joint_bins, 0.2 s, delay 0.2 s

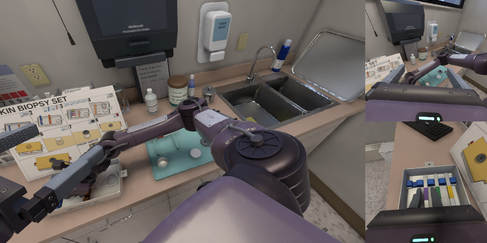R joints 60 35 -85 90 -29 -13 -110, 575 18 30, 42 59 -69, 81 -58 0, 23. L joints 62 23 -20 144 -84 -13 -65, 329 -65 442, 33 -90 -29, -94 -33 -5, 110. Torso joints 822. Base. Head -53 45. Camera 105 -65 625, 43 -56 -71, -79 -61 0

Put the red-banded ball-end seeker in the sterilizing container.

132 130 130 133 123 127 132 53 128 128 128 128 128 128 128 255 128 128 128 128 128 128
